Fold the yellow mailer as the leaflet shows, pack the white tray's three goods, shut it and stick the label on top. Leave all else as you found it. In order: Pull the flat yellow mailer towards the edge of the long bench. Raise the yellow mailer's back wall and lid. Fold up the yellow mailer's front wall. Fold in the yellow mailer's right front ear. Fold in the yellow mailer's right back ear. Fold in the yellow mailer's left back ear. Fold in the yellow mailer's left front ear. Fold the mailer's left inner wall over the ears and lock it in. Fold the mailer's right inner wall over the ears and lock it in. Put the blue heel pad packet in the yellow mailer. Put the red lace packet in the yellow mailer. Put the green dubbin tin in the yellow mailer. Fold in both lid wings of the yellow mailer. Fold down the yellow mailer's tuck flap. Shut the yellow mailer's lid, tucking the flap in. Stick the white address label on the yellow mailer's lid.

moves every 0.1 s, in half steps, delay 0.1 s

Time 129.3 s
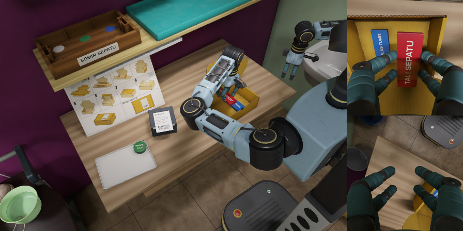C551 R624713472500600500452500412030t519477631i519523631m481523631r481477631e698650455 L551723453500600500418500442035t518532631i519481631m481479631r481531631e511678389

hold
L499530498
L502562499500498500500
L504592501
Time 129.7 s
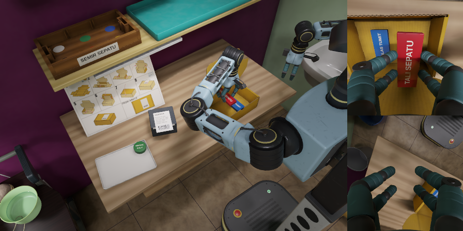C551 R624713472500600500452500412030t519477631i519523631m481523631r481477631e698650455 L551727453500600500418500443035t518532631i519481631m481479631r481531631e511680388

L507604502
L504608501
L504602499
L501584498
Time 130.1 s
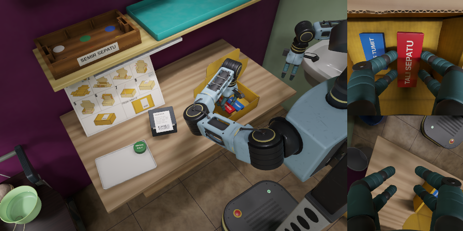C551 R624713472500600500452500412030t519477631i519523631m481523631r481477631e698650455 L552742454500600499419499442035t518532631i519481631m481479631r481531631e514685388

L499560498t500498500i500505499m500503500r500496500e510518497
L499534498t500499500i500502500m500501500r500499500e504506499
Lt500501500i500499500m500499500r500501500
Lt500503500i500497500m500497500r500503500
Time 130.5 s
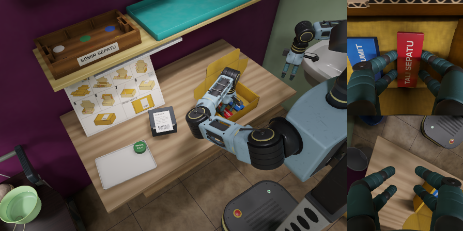C551 R624713472500600500452500412030t519477631i519523631m481523631r481477631e698650455 L552751454500600500418500442036t518532631i519480632m481479631r481532631e515689387

Lt500505500i500494500m500495500r500505500
Lt500506500i500484499m500487500r500506500
Lt500501500i500487499r500502500
Lt500498500r500499500
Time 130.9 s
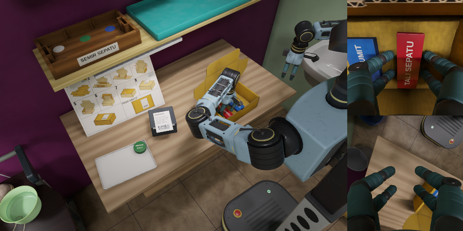C551 R624713472500600500452500412030t519477631i519523631m481523631r481477631e698650455 L552752454500600500419500442050t518538631i519471632m481472631r481536631e515689387

Lm500496500
Lt500498500i500499500
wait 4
L499500496
hold
hold
L499470496500492500500
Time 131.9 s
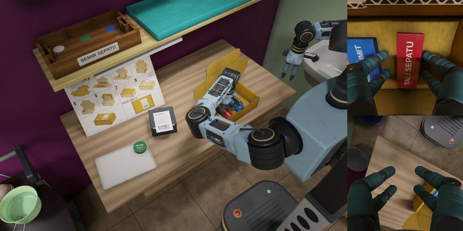C551 R624713472500600500452500412030t519477631i519523631m481523631r481477631e698650455 L552752454500600500419500442053t518535631i519465631m481466631r481535631e515689387

L499438496500484500500
L499396496500474500500
L494372495500468500500t500503500i500497500m500496500r500503500
L485364484500462500500
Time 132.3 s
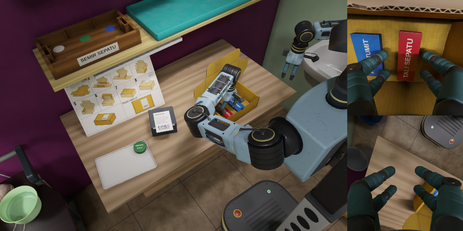C551 R624713472500600500452500412030t519477631i519523631m481523631r481477631e698650455 L552742453500600500424500435053t518535631i519465631m481466631r481535631e513685387

L471370467500458500500
L447400443500454500500
L423432419500454500500e433480430
L405464399498456501500
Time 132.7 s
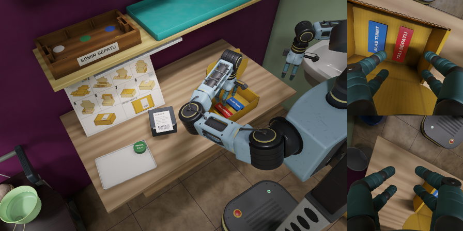C551 R624713472500600500452500412030t519477631i519523631m481523631r481477631e698650455 L547722448500600501442501419059t518538631i519463631m481462631r481537631e505680382

L394484390498458499500
L384494393498458499500
L376500402498458501500
L368502415498458501500
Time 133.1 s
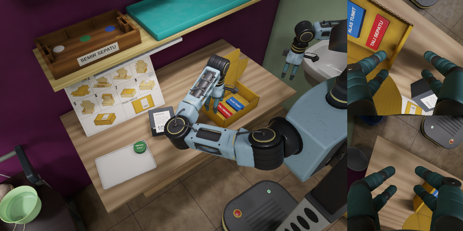C551 R624713472500600500452500412030t519477631i519523631m481523631r481477631e698650455 L530719432500600501462501407059t518538631i519463631m481462631r481537631e494679362

L360504425498460501500
L355504435498460501500
L352502445498460501500
L351502449498460501500
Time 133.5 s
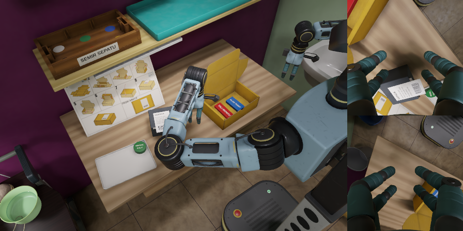C551 R624713472500600500452500412030t519477631i519523631m481523631r481477631e698650455 L507720420501600501484501401059t518538631i519463631m481462631r481537631e489676344

L349502452499460502500
L351502451501460502500
L351502449501460502500e497480463
L351502449501460502500e498482473
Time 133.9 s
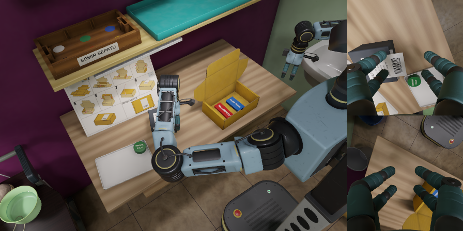C551 R624713472500600500452500412030t519477631i519523631m481523631r481477631e698650455 L486720413501600500504500400059t518538631i519463631m481462631r481537631e489674337

L353502450499460502500e498484488
L363504454499462502500
L379510459499466502500
L409530469501476502500
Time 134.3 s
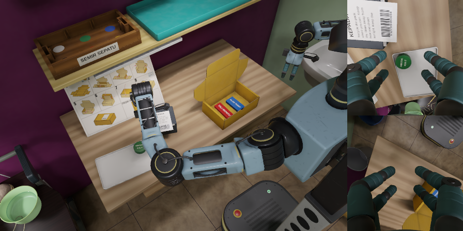C551 R624713472500600500452500412030t519477631i519523631m481523631r481477631e698650455 L462721405501600500526500404059t518538631i519463631m481462631r481537631e489671334

L439552479501484502500
L469566488
L486566496
L498546499
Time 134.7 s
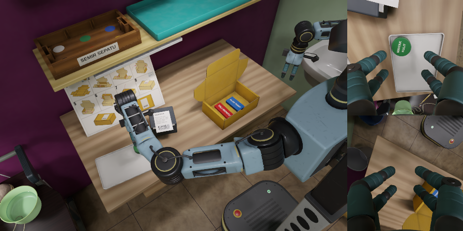C551 R624713472500600500452500412030t519477631i519523631m481523631r481477631e698650455 L449729401501600500537500407059t518538631i519463631m481462631r481537631e489673336

L502524499
hold
hold
hold
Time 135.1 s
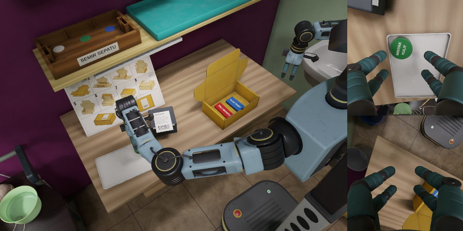C551 R624713472500600500452500412030t519477631i519523631m481523631r481477631e698650455 L449733401500600500537500407059t518538631i519463631m481462631r481537631e489674336

hold
hold
hold
L502498501
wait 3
L502526506
L502556512
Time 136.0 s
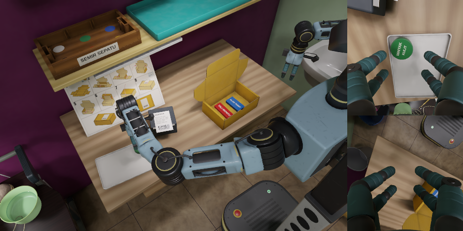C551 R624713472500600500452500412030t519477631i519523631m481523631r481477631e698650455 L449733402500600500537500407059t518538631i519463631m481462631r481537631e489674336

L500580515
L499584511
L501570502
L505550494
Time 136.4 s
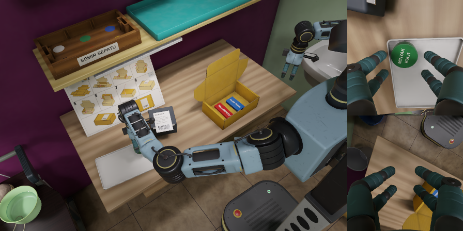C551 R624713472500600500452500412030t519477631i519523631m481523631r481477631e698650455 L449744404501600500537500407059t518538631i519463631m481462631r481537631e490678340

L508528485
L511512480
L509508481
L506510486t500495500i500505500m500505500r500495500
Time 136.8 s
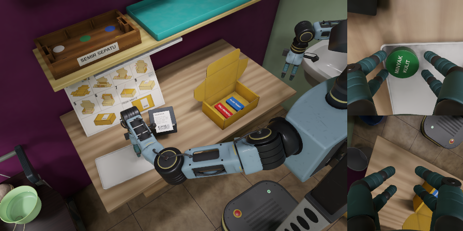C551 R624713472500600500452500412030t519477631i519523631m481523631r481477631e698650455 L450751402500600500537500407059t518538631i519463631m481461631r481537631e490680338

Lm500505500
Lt500495500r500495500
L503508495t500495500i500505500m500505500r500495500
Lt500495500m500500501r500495500
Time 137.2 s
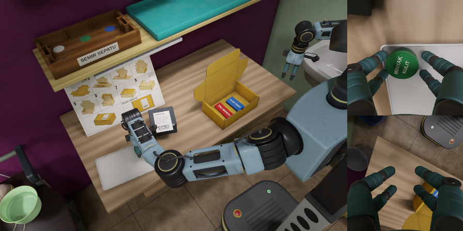C551 R624713472500600500452500412030t519477631i519523631m481523631r481477631e698650455 L450751401500600501537501407052t518533631i519464631m481463631r481533631e490680337

Lt500495500i500505500m500500501r500495500
Lt500495500m500499500r500495500
L501508496t500495500r500495500
Lt500495500r500495500
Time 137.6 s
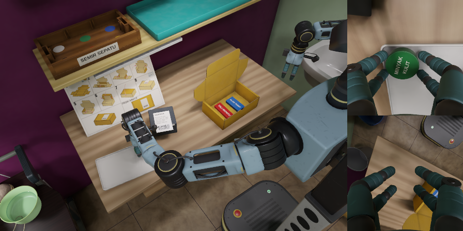C551 R624713472500600500452500412030t519477631i519523631m481523631r481477631e698650455 L450751401500600502538502407046t518527631i519465630m481462631r481528631e490680337

Lt500495500i500500501r500495500
Lt500495500r500499500
Lt500499500m500501500r500499500
Lt500497499i500506500m500507500r500495499
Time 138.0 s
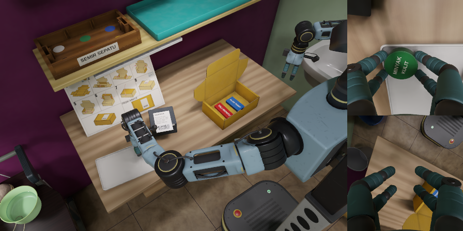C551 R624713472500600500452500412030t519477631i519523631m481523631r481477631e698650455 L451751401500600502538502407042t518522631i519464631m481461631r481525631e491680337

Lt500498499
Lt500497499i500507500m500508500r500494499
Lm500506500
L501504496
L501482496496506499500
L501454496496512499500
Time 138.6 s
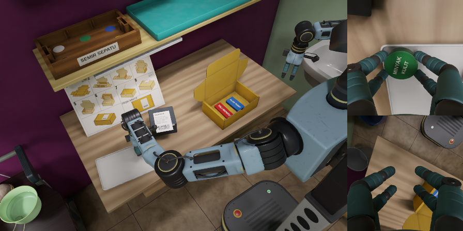C551 R624713472500600500452500412030t519477631i519523631m481523631r481477631e698650455 L450751401500600502537502407041t518522631i519465630m481462631r481523631e490680337

L501412498498522501500
L506378498498528501500
L520364504500534500500e490456488
L541370513500538500500e491460492
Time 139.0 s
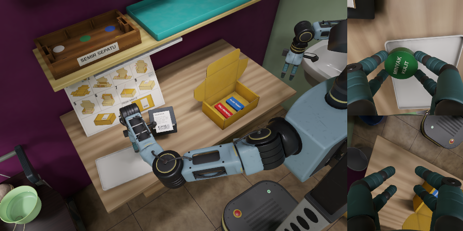C551 R624713472500600500452500412030t519477631i519523631m481523631r481477631e698650455 L450740401500600500528500404040t518522631i519465631m481463631r481524631e490677335

L573398528500540500500e494470495
L601428538498542501500
L627460547498540499500
L642480553499538498500
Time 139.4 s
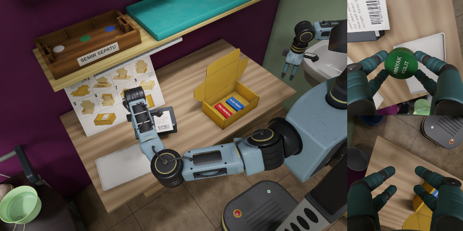C551 R624713472500600500452500412030t519477631i519523631m481523631r481477631e698650455 L460723404499600500507500400040t518522631i519465631m481463631r481524631e489671333

L648492555499538498500
L649496557499536498500
L649496557499538498500
L649496557501536498500
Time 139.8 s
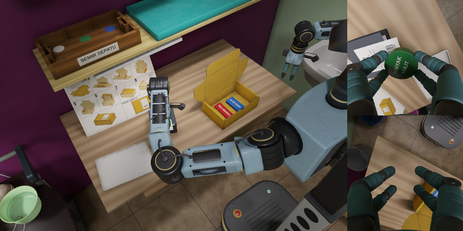C551 R624713472500600500452500412030t519477631i519523631m481523631r481477631e698650455 L485720414499600500484499401040t518522631i519465631m481463631r481524631e489674340

L648496555501536498500e509516579
L648496555501536498500
L650496555499536498500
L648496555500538500500
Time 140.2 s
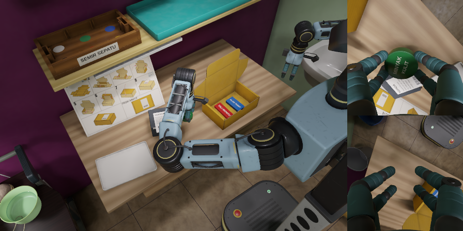C551 R624713472500600500452500412030t519477631i519523631m481523631r481477631e698650455 L506720423500600500466500406040t518522631i519465631m481463631r481524631e490676349

L647496558502538499500
L643498563502538499500
L639502571501536498500
L631504581501536498500
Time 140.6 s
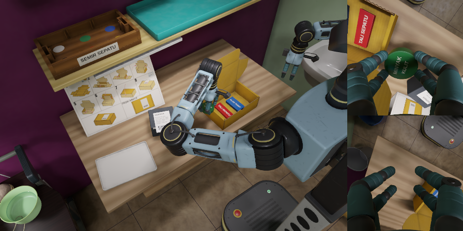C551 R624713472500600500452500412030t519477631i519523631m481523631r481477631e698650455 L532719434499600500445499417040t518522631i519465631m481463631r481524631e498680371

L624508592501536498500
L616510601502536499500
L606512602502536499500
L596510596502532499500
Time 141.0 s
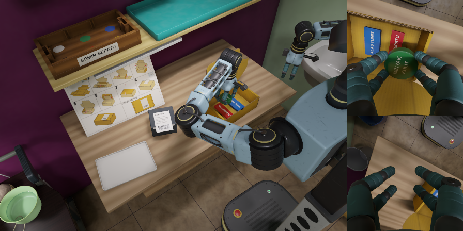C551 R624713472500600500452500412030t519477631i519523631m481523631r481477631e698650455 L552721449500600499429499429040t518522631i519465631m481463631r481524631e513680389

L579510581502528499500
L558506562502520499500
L534504536504512499500
hold
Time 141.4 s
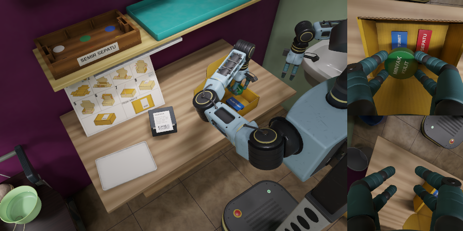C551 R624713472500600500452500412030t519477631i519523631m481523631r481477631e698650455 L564723461500600498420499440040t518522631i519465631m481463631r481524631e524678398

L503500503
hold
hold
hold
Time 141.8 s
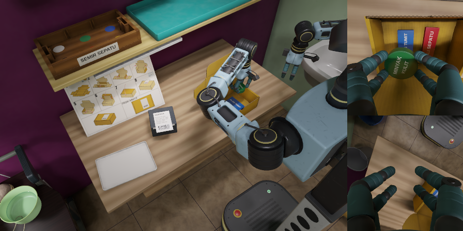C551 R624713472500600500452500412030t519477631i519523631m481523631r481477631e698650455 L566723464500600500419500442040t518522631i519465631m481463631r481524631e526677399

hold
hold
L496498495
hold
hold
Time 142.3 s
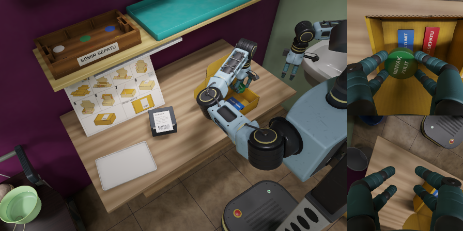C551 R624713472500600500452500412030t519477631i519523631m481523631r481477631e698650455 L566723464500600500419500442040t518522631i519465631m481463631r481524631e526678399

hold
hold
L496526495e498502499
L494554494e498518492
L491582490e497530489
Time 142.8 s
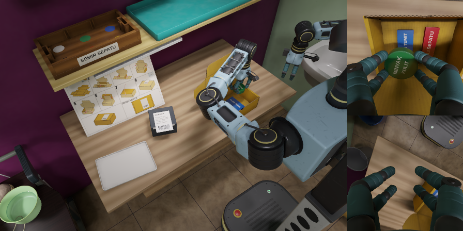C551 R624713472500600500452500412030t519477631i519523631m481523631r481477631e698650455 L566725464500600500419500442040t518522631i519465631m481463631r481524631e526678399

L491594490
L491596490
L494590494
L496572495
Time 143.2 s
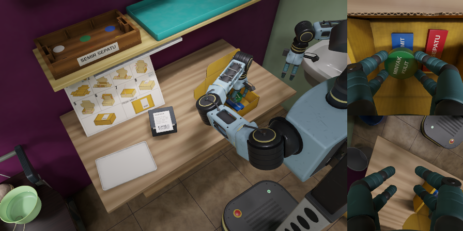C551 R624713472500600500452500412030t519477631i519523631m481523631r481477631e698650455 L564742463500600500419500442040t518522631i519465631m481463631r481524631e526685396

L499552496t500498500i500505500m500505500r500496499
L499530496t500499500i500502500m500502500r500499500
Lt500501500i500499500m500499500r500501500
Lt500503500i500496500m500496500r500503500
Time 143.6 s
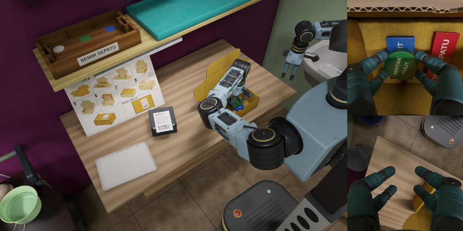C551 R624713472500600500452500412030t519477631i519523631m481523631r481477631e698650455 L564748462500600500419500442040t518522631i519465631m481463631r481524631e527687396

Lt500505500i500494500m500495500r500505500
Lt500517500i500487500m500487500r500517500
Lt500515500i500491500m500492500r500513500
Li500498500m500498500
